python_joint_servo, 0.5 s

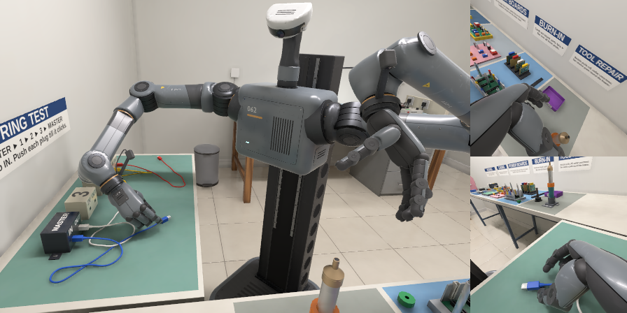R joints 68 72 -95 87 -36 65 127, 440 -170 32, -61 9 -78, 32 94 -14, 16, tips 17 24 123, 26 69 125, 6 44 75, -13 40 67. L joints -44 86 79 135 -103 100 -29, 392 374 321, 78 -12 -62, 18 -90 40, 96, tips 17 13 122, 29 -106 123, 6 -107 125, -18 -107 121. Torso joints 543. Base. Camera 828 446 506, -72 -59 -36, -65 76 5
right.servo_j([1.181, 1.248, -1.654, 1.527, -0.623, 1.140, 2.218])
right.gripper.move(0.016)
right.move_thumb(0.017, 0.024, 0.123)
right.move_index(0.026, 0.069, 0.125)
right.move_middle(0.006, 0.044, 0.075)
right.move_ring(-0.013, 0.040, 0.067)
left.servo_j([-0.775, 1.497, 1.383, 2.353, -1.794, 1.743, -0.514])
left.gripper.move(0.096)
left.move_thumb(0.017, 0.013, 0.122)
left.move_index(0.029, -0.106, 0.123)
left.move_middle(0.006, -0.107, 0.125)
left.move_ring(-0.018, -0.107, 0.121)
torso.move(0.543)
base.move(0.000, 0.000, 0.000)

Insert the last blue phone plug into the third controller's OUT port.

right.servo_j([1.145, 1.271, -1.662, 1.580, -0.643, 1.097, 2.200])
right.gripper.move(0.008)
right.move_thumb(0.017, 0.029, 0.124)
right.move_index(0.024, 0.061, 0.125)
right.move_middle(0.006, 0.044, 0.074)
right.move_ring(-0.013, 0.041, 0.066)
left.servo_j([-0.776, 1.499, 1.381, 2.352, -1.795, 1.742, -0.514])
